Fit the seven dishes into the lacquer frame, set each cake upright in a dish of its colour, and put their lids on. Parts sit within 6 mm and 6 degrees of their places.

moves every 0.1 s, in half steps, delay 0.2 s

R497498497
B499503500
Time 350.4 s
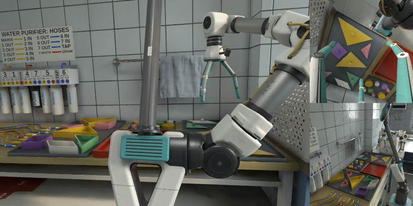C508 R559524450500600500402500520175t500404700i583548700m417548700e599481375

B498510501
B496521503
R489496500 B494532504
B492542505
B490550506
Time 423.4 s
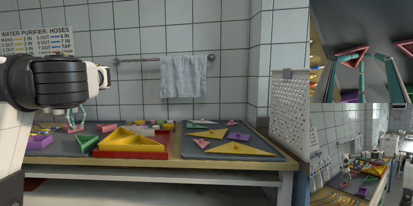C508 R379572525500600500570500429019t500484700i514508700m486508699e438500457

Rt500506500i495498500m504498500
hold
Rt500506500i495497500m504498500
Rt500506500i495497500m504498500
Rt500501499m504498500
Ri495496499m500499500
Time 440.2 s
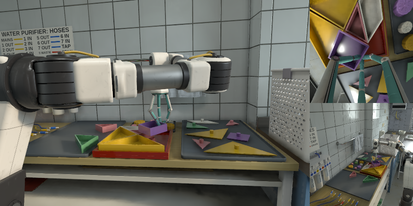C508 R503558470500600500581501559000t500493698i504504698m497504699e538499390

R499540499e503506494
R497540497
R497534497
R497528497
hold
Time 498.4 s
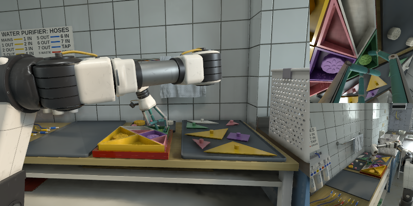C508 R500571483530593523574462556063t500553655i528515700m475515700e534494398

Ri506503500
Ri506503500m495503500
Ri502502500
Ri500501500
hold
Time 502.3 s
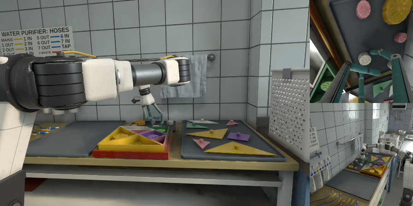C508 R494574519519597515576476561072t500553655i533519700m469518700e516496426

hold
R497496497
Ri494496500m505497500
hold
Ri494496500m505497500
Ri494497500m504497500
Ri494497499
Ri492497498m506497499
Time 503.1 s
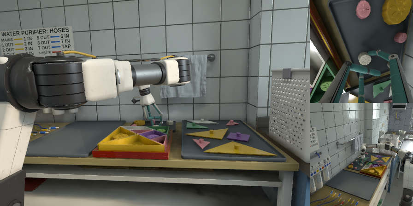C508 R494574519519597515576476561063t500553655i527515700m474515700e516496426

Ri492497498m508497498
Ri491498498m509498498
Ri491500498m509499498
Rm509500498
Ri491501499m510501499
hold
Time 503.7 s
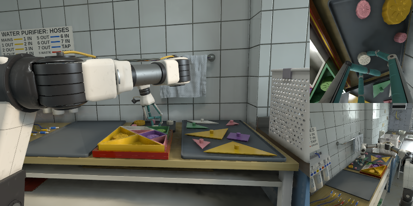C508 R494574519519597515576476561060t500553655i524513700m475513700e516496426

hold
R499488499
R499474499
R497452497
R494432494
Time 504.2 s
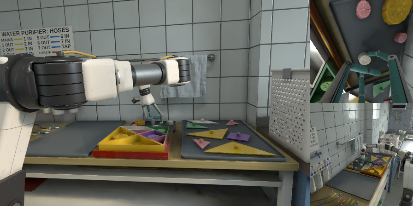C508 R494573519519597515576476561060t500553655i524515700m476516700e516496426

R478422479500494500500
R459424458500486500500e514464480
R436444434499476501500
R420464416499470501500
R409484404497464500500
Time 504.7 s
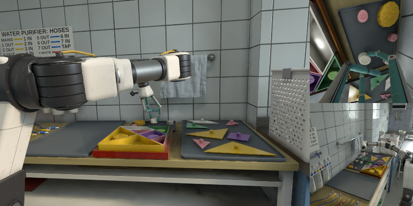C508 R490560515518597516573476564060t500553655i524515700m477516700e518489423

R403494402499464499500
R409498407500466500500
R420500416500470500500
R439506436499476501500
R457512456499482501500
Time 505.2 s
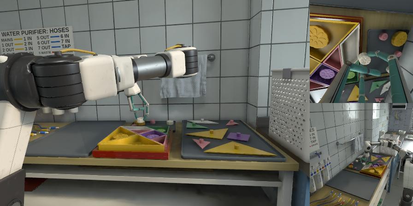C508 R471558497514597520555475580060t500553655i524515700m477516700e523488417

R474512475
hold
hold
hold
R499498499
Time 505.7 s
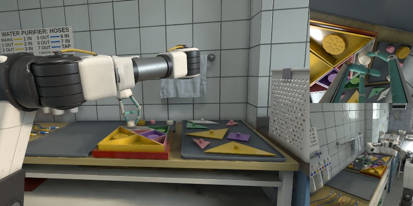C508 R464560490511597521547476585060t500553655i524515700m477515700e523489417

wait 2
R499504499
R497512497
R498522496
R498530496
R499534499
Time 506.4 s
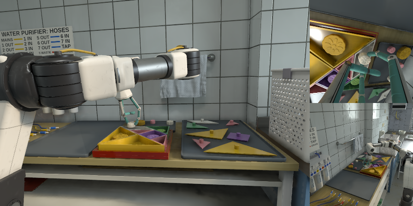C508 R464562490511597521547476585060t500553655i524515700m477516700e523490417

R499536499
R497530500501500499500
R497522497
R497512497
hold
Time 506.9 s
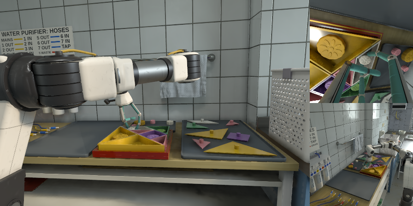C508 R464569490512597521547476585060t500553655i524515700m477516700e523493417

hold
hold
Ri505503500m495503500
hold
Ri505503500m495503500
Ri505502500m497501500
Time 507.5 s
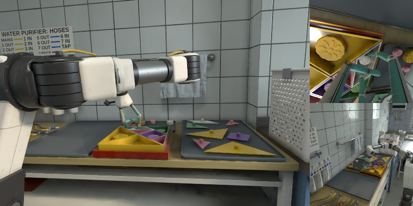C508 R464570490512597522547475585063t500553655i526516700m475517700e523494417

Ri503500500m499499500
hold
Rm500499499
Rm500499499
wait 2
R497490497e503494497
R497480497e499488499
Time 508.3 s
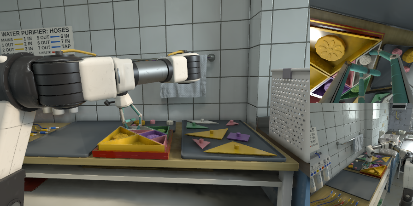C508 R464570490512597522547475585069t500553655i531518700m471517699e523494417

R497458497
R499440504
R508436524501500499500
R518444553503502497500
R530462584
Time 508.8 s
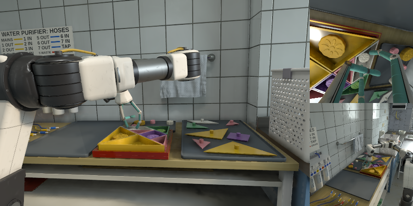C508 R464563490512597522547475585069t500553655i531518700m471517699e523490417

R538478602506502497500
R542490612507502496500
R545496618508502494500
R544496619508502494500
R544498619508502497500
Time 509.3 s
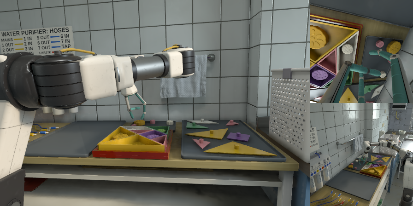C508 R472557509514596524547472584069t500553655i531518700m471517699e517489424

R542498618508502497500
R544498619510504496500
R542498618510504496500
R542502615510502496500
R538514600507502496500
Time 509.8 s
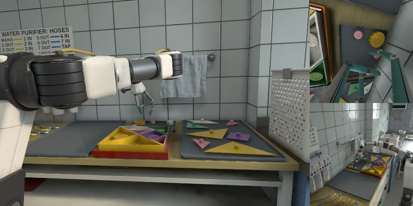C508 R482557535517595528548467581069t500553655i531518700m471517699e506490435

R532526580507502496500
R518534551
R509534525
R503524508
hold
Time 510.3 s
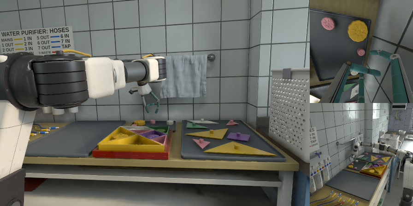C508 R490562553519593531549464579069t500553655i531518700m471517699e495494443

hold
hold
hold
R497508497
R496518496
R496534496
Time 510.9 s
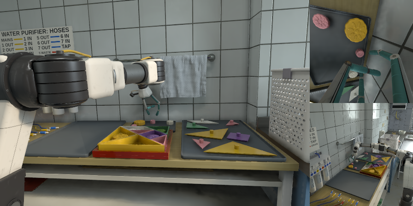C508 R490564554519593532549463579069t500553655i531518700m471517699e495495443

R497542497
R497540497
R497532497
R497518497
hold
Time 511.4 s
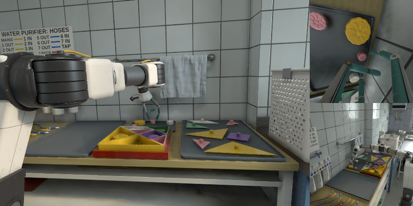C508 R490572554519593532549463579069t500553655i531518700m471517699e495499443

hold
hold
Ri494497500m504498501
Ri495497500
Ri495497500m504497501
Ri495497500m505497500
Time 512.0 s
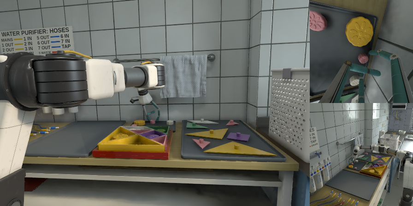C508 R490574554519593532549463579065t500553655i528516700m473516700e495500443

Ri495497500m506497500
Ri495497499m506497499
Ri495497499m504497499
Ri494497500m505497499
Rm507497499
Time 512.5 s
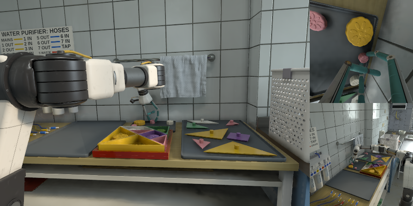C508 R490574554519593532549463579055t500553655i522512700m480511700e495500443

Ri493499499m508498498
Ri491498498m509499498
Ri491499498
Rm509501498
hold
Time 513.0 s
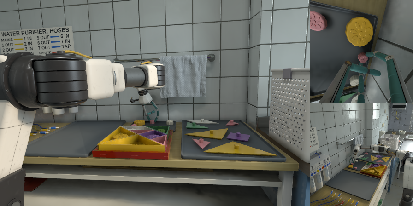C508 R490574554519593532549463579052t500553655i520511701m481510700e495500443

R498494496
R498484496
R497468497
R497446497
R496428490500498500500
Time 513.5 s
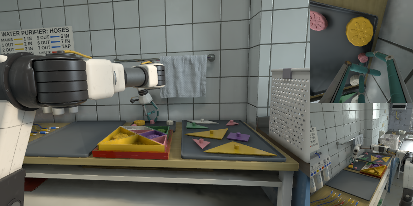C508 R490573554519593532549463579052t500553655i520511701m482511700e495499443

R495418473499496499500
R492424448497492500500
R490444415494488500500
R486466390493486502500
R484484374493484502500
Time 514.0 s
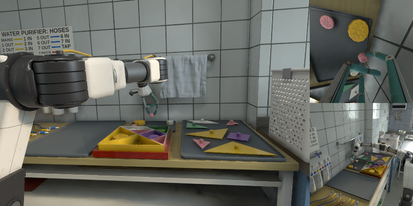C508 R489559549519593532546463581052t500553655i520511701m482511700e502492438

R481492369493482502500
R481496366492480503500
R481496366492480503500
R481496366492480503500
R481496366492480503500
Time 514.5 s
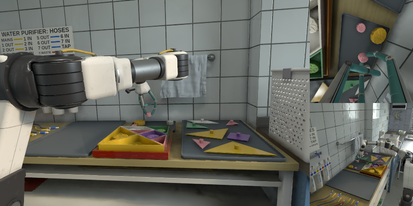C508 R486556523514594530536467587052t500553655i520511701m483511700e520491421

R481498366492480503500
R481498366492482503500e552502417
R483498367492482503500
R482498375492482503500
R483500387493484502500
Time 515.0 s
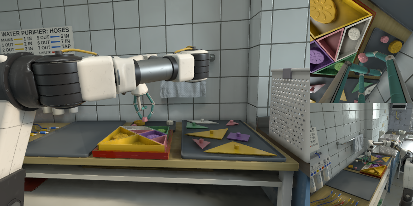C508 R481556495508596527523472593052t500553655i519511701m483511700e531492404

R487504410494486503500
R490510435496490502500
R493512458
R494508478
hold
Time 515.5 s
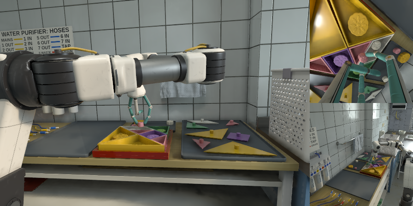C508 R478558475504597525514475596052t500553655i519511701m483511700e536493393

hold
hold
hold
R497504500
R497512500500498500500
R497524500
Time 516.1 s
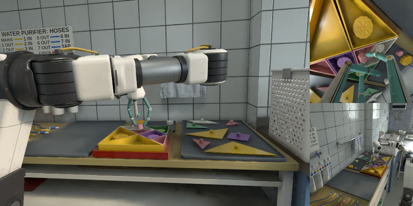C508 R478559473504597524514476596052t500553655i519511701m483511700e536494392

R499532499
R499536499
R499536499
R497530497
R497524497
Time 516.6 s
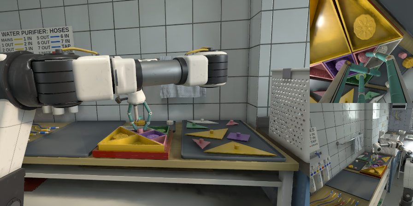C508 R478565474503597524513476596052t500553655i519511701m483511700e537496392

hold
hold
hold
hold
Ri503502500m497502500
Ri504503500m495503500
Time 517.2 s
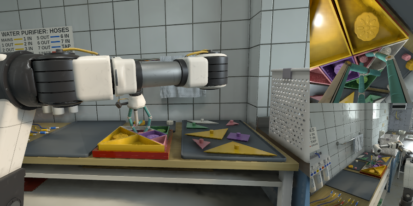C508 R478569474503597524513476596052t500553655i519511701m483511700e537497392

Ri505503500
Ri502501500m499500500
Ri500499500
Ri499499499m501498500
hold
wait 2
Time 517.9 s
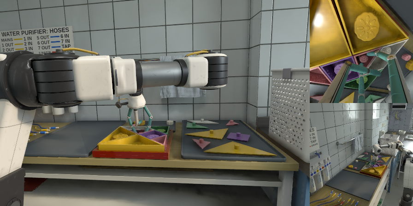C508 R478569474503597524513476596057t500553655i523513700m479512700e537497392

R496498499
R494498497
R493498496
R493498493
R496498496
hold
R500498500
R501498501
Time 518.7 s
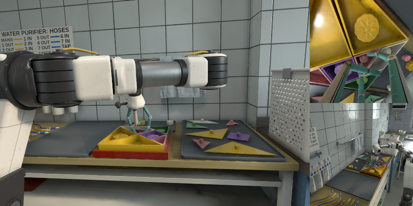C508 R477569473503597524513476596057t500553655i523514700m479512700e537497392

hold
hold
hold
hold
R497488497
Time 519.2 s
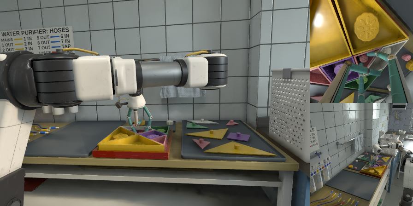C508 R478569474503597524513476596057t500553655i523513700m479512700e537497392

R497474497
R499452499
R497434506
R491434538501504499500e488476530
R485448574504508498500e473476560
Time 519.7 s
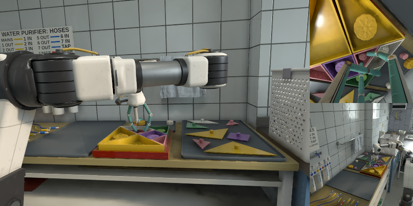C508 R478563474503597524513476596057t500553655i523513700m479512700e537495392

R480468608504510498500e461480582
R477484625506512497500e453486590
R476492632508512497500e447488590
R475498634508514497500
R475498636510514498500
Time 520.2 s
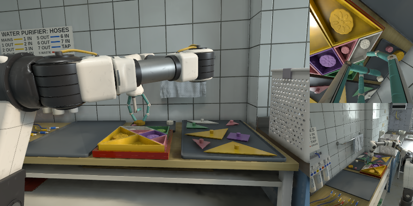C508 R475556495506596526519473594057t500553655i523513700m479512700e528491409

R475498636510514498500
R476498635510512498500
R476498635511512497500
R476500635511512497500
R476504629510512498500
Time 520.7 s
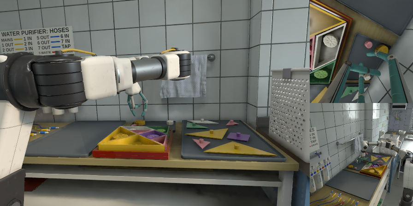C508 R471556525510595530528468591057t500553655i523513700m479512700e513490428

R480522611510510498500
R484540587507508498500
R491548553
R496546524504502498500
R497530506
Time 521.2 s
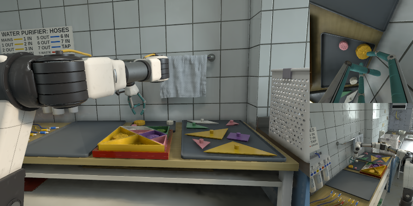C508 R468562547513593534534464587057t500553655i523513700m479512700e497494442

hold
R497504497
hold
hold
hold
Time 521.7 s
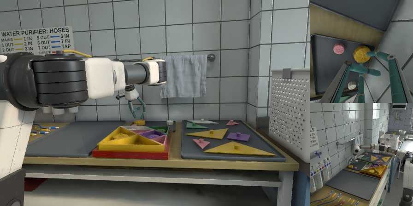C508 R468566549514593535534463586057t500553655i523513700m479512700e497496442

Ri505503500m495503500
Ri507504501m493504501
Ri507504501m493504501
Ri507504501m493504501
Ri506504500m494504500
Ri506503500m494503500
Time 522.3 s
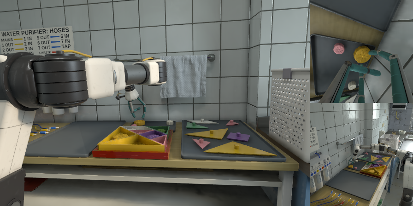C508 R468566549514593535534462586070t500553655i532518701m471517701e497496442

Ri505503500m495503500
Ri505503500m495503500
Ri505503500m495503500
Ri505503499m495503499
Ri504503499m495503499
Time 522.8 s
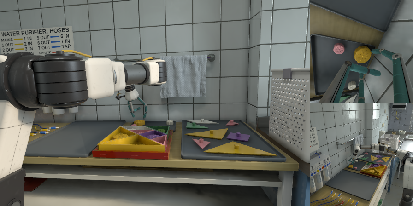C508 R468566549514593535534462586083t500553655i540523701m462522701e497496442

Ri505503499m495503499
Rm495503500
Ri502501500
R497502497m498501500
R497510497
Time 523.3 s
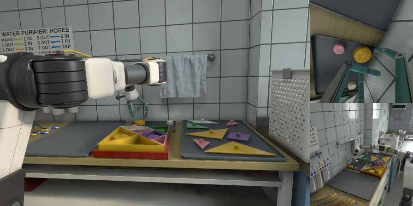C508 R468566549514593535534462586094t500553655i546527700m454526700e497496442

R500524497
R500538497
R500542497
R497538497
R497526497
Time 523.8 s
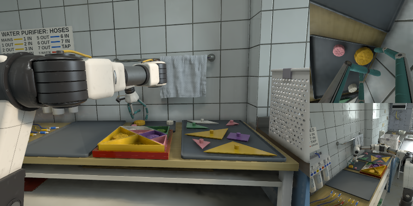C508 R468572549514593535534462586094t500553655i547527700m454527700e497499442

hold
hold
hold
hold
Ri491495500m509495500
hold
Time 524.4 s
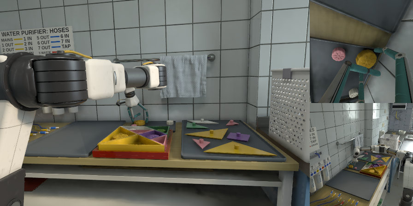C508 R468576549514593535534462586094t500553655i547527700m454527700e497500442

Ri491495500m507496500
Ri492494499m505497499
Ri491494499m507496499
Ri491495499m509496499
Ri491497499m510497499
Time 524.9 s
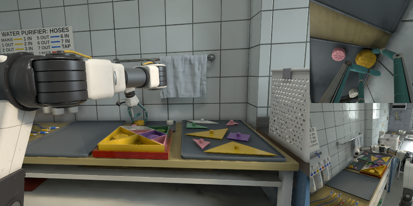C508 R468576549514593535534462586082t500553655i539521699m460521700e497500442

Ri490498499m511499499
Ri490500499m511500499
Ri490501499m511501499
hold
R499498499
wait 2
R499488499
R497476497
R497452497
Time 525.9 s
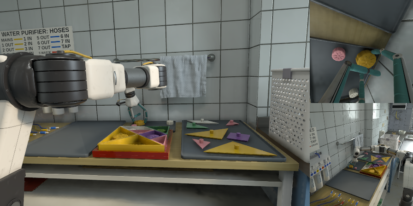C508 R468576548514593535534463586081t500553655i537522699m463524700e497500442

R497430494500504500500
R499418477499518507500
R502422455495536514500
R505442428492558523500
R506464409488574527500
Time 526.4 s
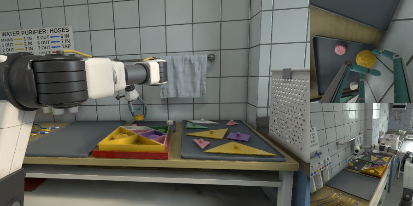C508 R469563546513593533542464583080t500553655i537523699m464524700e498494441

R509482401487584529500
R508492397485590527500
R507494394485592524500e543498466
R507496394483592520500
R509496392483594517500
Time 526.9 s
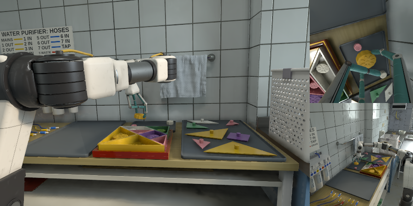C508 R470559525509598518587483546080t500553655i536523699m464524700e508493434

R507496394481594515500
R507496394480594512500
R507496394480594509500
R507498394479594505500
R507498394479594502500
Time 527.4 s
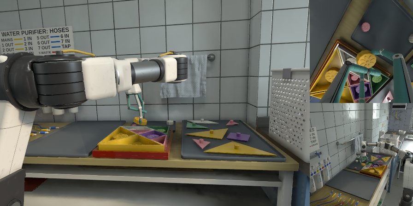C508 R471559501505600501598495481080t500553655i536523699m464524700e516493426

R509498395477594498500
R509498395477594495500
R507498394476594491500e533500457
R507498394476594488500e532504458
R507498394474592484500e532502455
